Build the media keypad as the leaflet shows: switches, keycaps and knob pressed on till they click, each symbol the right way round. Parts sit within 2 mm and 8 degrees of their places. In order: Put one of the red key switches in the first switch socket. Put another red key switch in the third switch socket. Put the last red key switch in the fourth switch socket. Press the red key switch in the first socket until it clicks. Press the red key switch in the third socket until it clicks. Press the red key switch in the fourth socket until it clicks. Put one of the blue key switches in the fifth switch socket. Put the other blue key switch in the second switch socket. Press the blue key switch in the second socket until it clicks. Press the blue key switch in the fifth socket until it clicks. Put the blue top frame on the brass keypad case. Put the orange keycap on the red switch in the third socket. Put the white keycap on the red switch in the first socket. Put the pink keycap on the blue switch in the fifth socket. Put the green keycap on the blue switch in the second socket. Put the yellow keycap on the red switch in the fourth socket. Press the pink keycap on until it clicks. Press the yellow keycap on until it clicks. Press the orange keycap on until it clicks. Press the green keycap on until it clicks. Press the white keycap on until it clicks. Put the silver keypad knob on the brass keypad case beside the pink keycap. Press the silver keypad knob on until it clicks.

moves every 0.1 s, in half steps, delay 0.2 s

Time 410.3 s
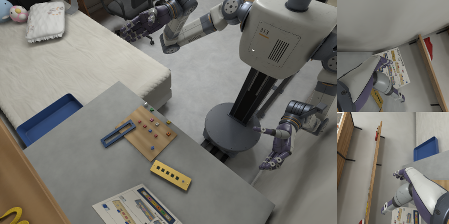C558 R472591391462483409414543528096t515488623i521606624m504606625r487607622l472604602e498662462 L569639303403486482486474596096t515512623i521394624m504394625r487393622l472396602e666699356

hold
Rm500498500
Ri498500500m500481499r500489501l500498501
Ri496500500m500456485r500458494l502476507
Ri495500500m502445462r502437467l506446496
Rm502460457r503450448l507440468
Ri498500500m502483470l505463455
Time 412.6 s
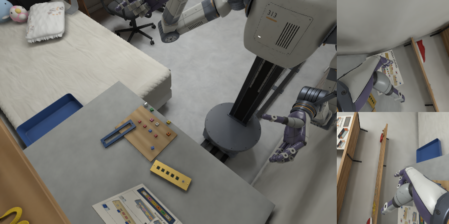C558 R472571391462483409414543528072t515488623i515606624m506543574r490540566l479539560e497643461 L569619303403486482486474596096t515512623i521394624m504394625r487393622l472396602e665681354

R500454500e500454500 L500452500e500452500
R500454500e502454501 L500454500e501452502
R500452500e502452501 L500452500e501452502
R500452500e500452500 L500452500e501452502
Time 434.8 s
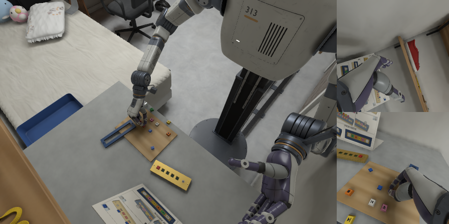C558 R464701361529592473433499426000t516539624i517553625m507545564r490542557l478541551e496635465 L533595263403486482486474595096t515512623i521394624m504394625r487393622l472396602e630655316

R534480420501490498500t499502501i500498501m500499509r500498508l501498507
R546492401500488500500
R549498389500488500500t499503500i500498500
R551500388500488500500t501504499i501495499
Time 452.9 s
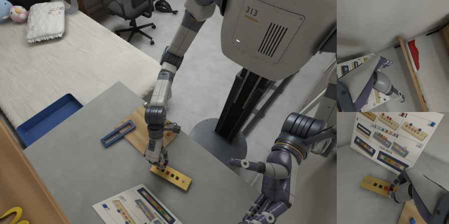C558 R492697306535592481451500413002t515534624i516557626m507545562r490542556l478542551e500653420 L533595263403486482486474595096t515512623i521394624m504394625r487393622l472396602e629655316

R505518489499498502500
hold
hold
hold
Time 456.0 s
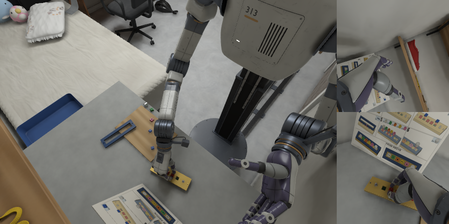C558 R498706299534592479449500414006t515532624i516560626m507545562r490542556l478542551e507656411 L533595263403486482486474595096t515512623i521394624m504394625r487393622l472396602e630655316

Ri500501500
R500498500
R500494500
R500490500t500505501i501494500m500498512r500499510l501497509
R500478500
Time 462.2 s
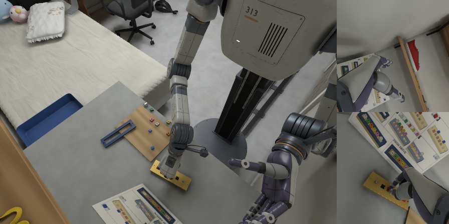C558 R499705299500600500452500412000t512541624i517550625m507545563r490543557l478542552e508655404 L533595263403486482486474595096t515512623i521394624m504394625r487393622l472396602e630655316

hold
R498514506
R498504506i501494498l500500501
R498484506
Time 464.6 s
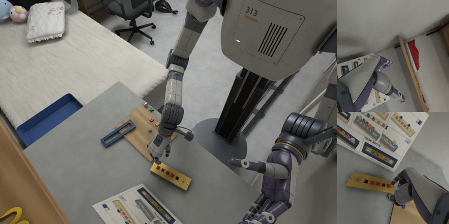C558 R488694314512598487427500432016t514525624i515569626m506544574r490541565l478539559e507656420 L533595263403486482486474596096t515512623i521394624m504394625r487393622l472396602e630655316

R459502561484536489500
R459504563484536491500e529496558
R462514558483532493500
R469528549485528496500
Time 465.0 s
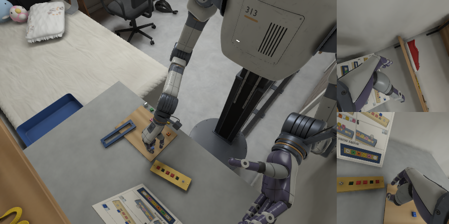C558 R481694326515595473413500451015t515526624i515569626m506543574r490540566l479539560e512656432 L533595263403486482486474596096t515512623i521394624m504394625r487393622l472396602e630655316

R479538538488522497500
R488540521494514498500
R493534508
R497524503
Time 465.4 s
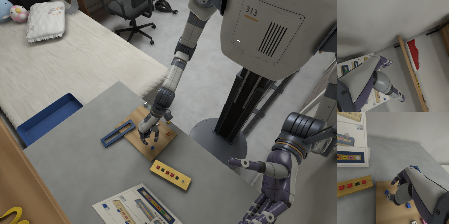C558 R474698335512591462405500469015t515526624i515569626m506543574r490540566l479539560e518656441 L533595263403486482486474596096t515512623i521394624m504394625r487393622l472396602e630655316

R499512502500500500500
hold
hold
hold
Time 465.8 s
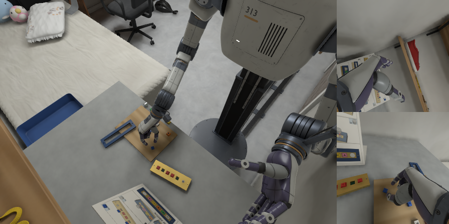C558 R473703336512591460404500471015t515526624i515569626m506543574r490540566l479539560e520656441 L533595263403486482486474595096t515512623i521394624m504394625r487393622l472396602e630655316

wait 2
R504504487500502500500
R509510476
R510520474500502500500
R507528483500502500500
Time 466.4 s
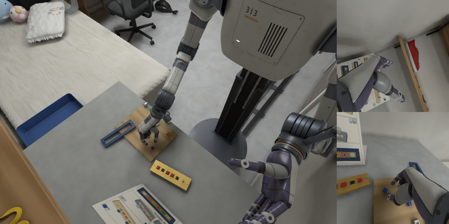C558 R474703336512591460404500472015t515526624i515569626m506543574r490540566l479539560e521656440 L533595263403486482486474595096t515512623i521394624m504394625r487393622l472396602e630655316

R502524492
R501516498
R500506500
hold
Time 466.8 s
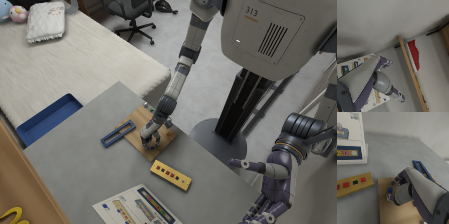C558 R475708332511591460404500473015t515526624i515569626m506543574r490540566l479539560e523658436 L533595263403486482486474595096t515512623i521394624m504394625r487393622l472396602e630655316

hold
Rt500505500i501493499
hold
Ri500494500
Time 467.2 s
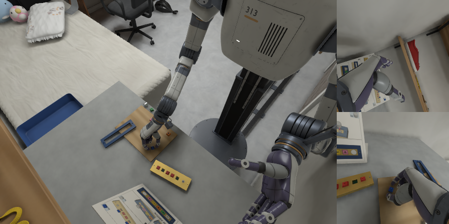C558 R475709332511591460404500473015t515526624i515568626m506543574r490540566l479539560e523658436 L533595263403486482486474595096t515512623i521394624m504394625r487393622l472396602e630655316

Rt500504500i500496500
Ri500496500
Rt500504500i501495500
Rt499504500i500496500
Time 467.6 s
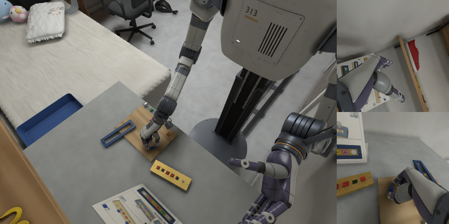C558 R475709332511591460404500473005t515532624i516561626m506543574r490540566l479539560e523658436 L533595263403486482486474595096t515512623i521394624m504394625r487393622l472396602e630655316

Rt500501499i500498499
Rt500505498i500494498m500500499r500500499l500500499
R500502500t501508497i502491497m500500497r500500497l500500497
Ri501492497
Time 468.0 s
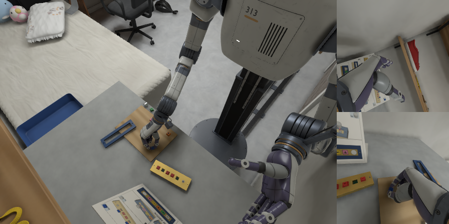C558 R475708332511591460404500473003t515533624i516558626m506543574r490540566l479539559e523658436 L533595263403486482486474595096t515512623i521394624m504394625r487393622l472396602e630655316

Rt501509498m500500497r500500497l501500497
Rm500500497r500500497
Rm500500497r500500497l501501498
Rm500500497r500500497l500500498
R500500500
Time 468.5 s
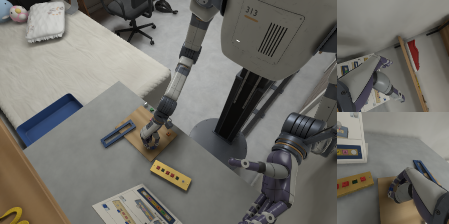C558 R475709332511591460404500473002t515534624i516557625m506544570r490540562l479539556e523658436 L533595263403486482486474595096t515512623i521394624m504394625r487393622l472396602e630655316

R500492500m500500497r500501497l500500498
R500478500
R500452500m500500497l500501498e487496509
R501432498500498500500
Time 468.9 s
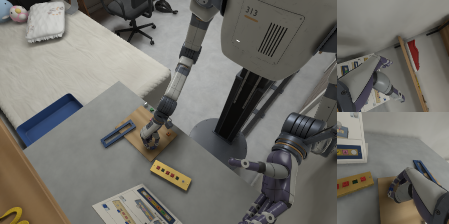C558 R475708332511591460404500473001t515534624i516557625m506544567r490540559l479540553e523658436 L533595263403486482486474595096t515512623i521394624m504394625r487393622l472396602e630655316

R508432488500492500500m500501498r499501499l500501499
R516448475500484500500
R528474460500474500500
R536488448500466500500m500500499r500502499l500501499
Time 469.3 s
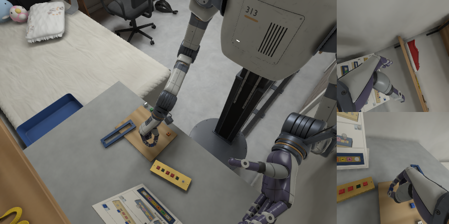C558 R476698331512591460404500471002t515534624i516557625m506544564r490541557l478541552e520657437 L533595263403486482486474596096t515512623i521394624m504394625r487393622l472396602e630655316

R543498438500460500500
R544500436500458500500
R544500434500456500500
R546500436499456498500e444488457
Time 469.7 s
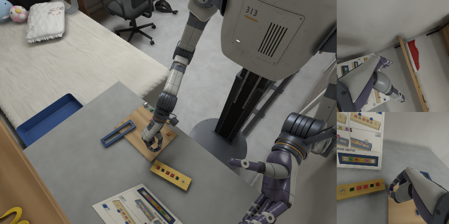C558 R482694323519591463412500453002t515534624i516557625m506545563r490543556l478542551e514657433 L533595263403486482486474595096t515512623i521394624m504394625r487393622l472396602e630655316

R544500436499458498500e445486453
R546502436500458500500
R543508438500460500500
R542516441500462500500
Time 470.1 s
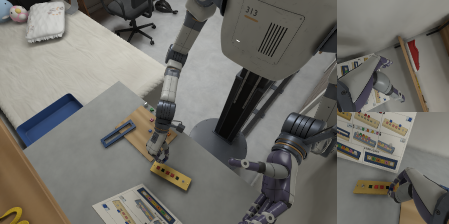C558 R491694311529591470428500430002t515534624i516557625m506545563r490543556l478542550e504655425 L533595263403486482486474595096t515512623i521394624m504394625r487393622l472396602e629655316

R532528453498470499500
R522532467498478499500
R511528484
R504516493
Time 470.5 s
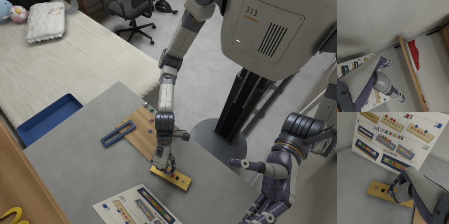C558 R499697300535591478447500415002t515534624i516557625m506545563r490543556l478542550e498652414 L533595263403486482486474595096t515512623i521394624m504394625r487393622l472396602e629655316

R502508499
R502504501500500500500
hold
hold
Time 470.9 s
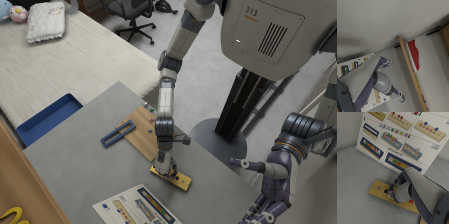C558 R500701298536591479452499413002t515534624i516557625m506545563r490543556l478542550e498652412 L533595263403486482486474595096t515512623i521394624m504394625r487393622l472396602e630655316

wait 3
R505500497
R510500493500502500500
R515504490
R515510492500502500500
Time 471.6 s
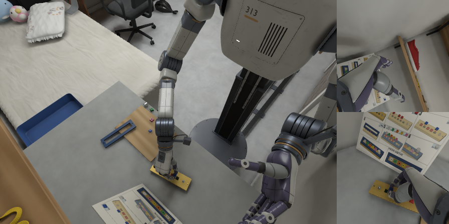C558 R501701298536591479452500412002t515534624i516557625m506545563r490543556l478542550e498652412 L533595263403486482486474595096t515512623i521394624m504394625r487393622l472396602e630655316

R510518495500502500500
R505522497
R500522500
R500518500
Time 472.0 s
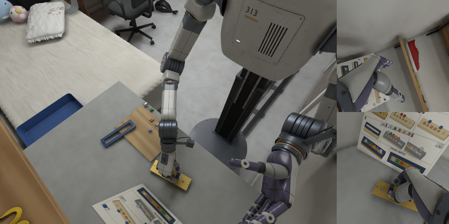C558 R503703296536591479450500413002t515534624i516557625m506545563r490543556l478542550e500653410 L533595263403486482486474595096t515512623i521394624m504394625r487393622l472396602e630655316

R500512500
R500508500
hold
hold
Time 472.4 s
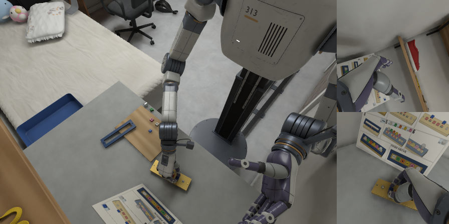C558 R503706296536591479450500413002t515534624i516557625m506545563r490543556l478542550e501654410 L533595263403486482486474595096t515512623i521394624m504394625r487393622l472396602e630655316

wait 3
R500500500
Rt501506498i501495498
Rt500502500i500498500
Rt500499500i500501500
Rt500497500i500503500
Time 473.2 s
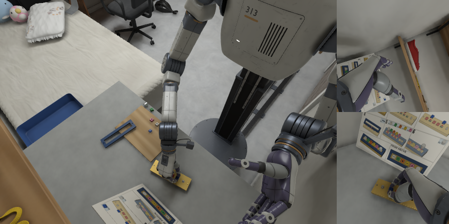C558 R503706296536591479450500413002t516534624i516558625m506545563r490543556l478542550e501654410 L533595263403486482486474595096t515512623i521394624m504394625r487393622l472396602e630655316

R500500500t500496500i500504500
hold
hold
Rt500498500
